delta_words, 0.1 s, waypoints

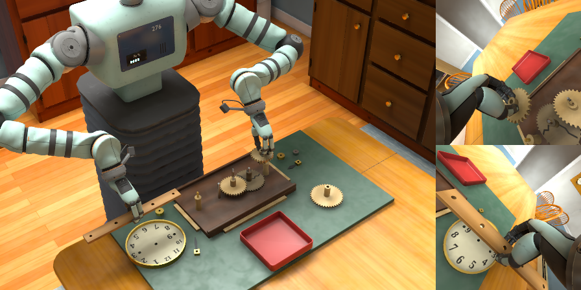R -265 1127 1089, 0 100 0, 58 0 -82, 27, tips 12 20 104, 18 59 105, 3 59 105. L 94 1087 1296, -1 100 0, -57 0 82, 10, tips 13 -28 104, 20 -52 105, 5 -51 104. Base. Camera 1264, -2 63 77, 100 3 0

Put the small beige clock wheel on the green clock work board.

R right 0 tipaway 0 close 14t502519495i499488497m500494498 L right 69 down 25 away 24 tipaway 0 close 10t501488496i499505499m501505498 B501499500
